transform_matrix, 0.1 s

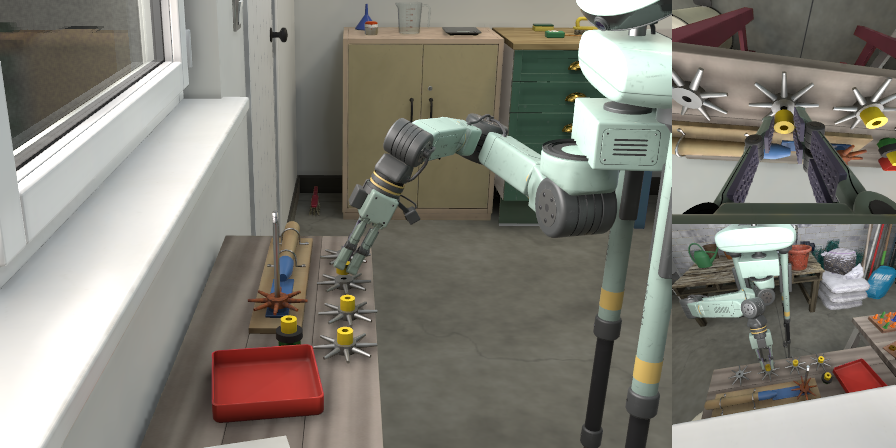R 633 9 56, 43 8 -90, -19 98 0, 24. Base. Camera 521 1411 644, 9 -93 -35, -100 -9 0
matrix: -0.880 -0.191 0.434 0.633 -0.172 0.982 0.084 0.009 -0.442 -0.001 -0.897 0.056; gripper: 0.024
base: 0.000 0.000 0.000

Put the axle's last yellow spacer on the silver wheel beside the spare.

matrix: -0.882 -0.190 0.432 0.632 -0.172 0.982 0.081 0.008 -0.440 -0.003 -0.898 0.046; gripper: 0.019
